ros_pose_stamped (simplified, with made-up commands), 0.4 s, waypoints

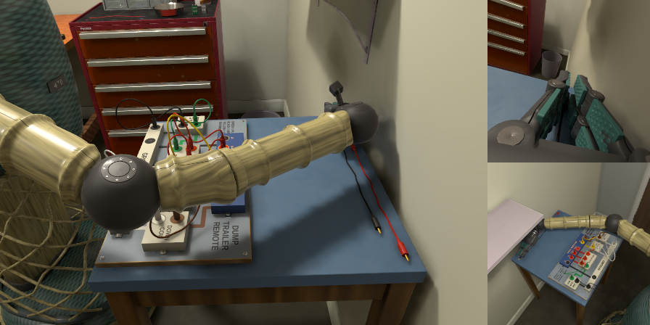R 865 204 40, -22 90 -37, 97 23 0, 10. Camera 850 -690 493, -21 79 -58, 97 23 -3
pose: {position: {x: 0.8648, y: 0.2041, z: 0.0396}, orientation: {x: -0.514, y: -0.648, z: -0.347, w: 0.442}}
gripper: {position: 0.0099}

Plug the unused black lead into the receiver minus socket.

pose: {position: {x: 0.7796, y: 0.1490, z: 0.0968}, orientation: {x: -0.617, y: -0.632, z: -0.329, w: 0.336}}
gripper: {position: 0.0001}
